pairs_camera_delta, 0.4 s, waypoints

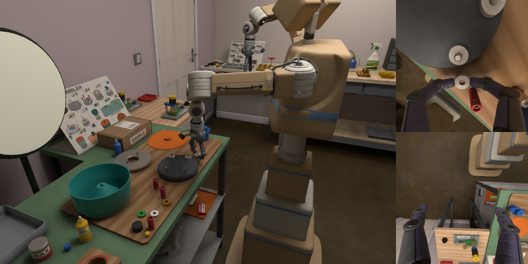R 285 -346 1447, 2 90 44, -39 41 -82, 126, tips 0 -74 146, 0 74 147. L -2 113 1150, 1 89 45, -49 -39 78, 23, tips 0 21 129, 0 -19 130. Base. Camera 1495, -1 -90 -45

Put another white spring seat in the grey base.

R: position x=+0 y=+0 z=+0 rotation rx=+0.0 ry=+0.0 rz=+0.0 | L: position x=-25 y=-12 z=-77 rotation rx=-0.3 ry=-1.6 rz=-1.0 grip=-15 thumb thumb_x=+0 thumb_y=-4 thumb_z=-2 index index_x=+0 index_y=+8 index_z=-3 | base forward=+0 left=+0 turn_left=+0.0
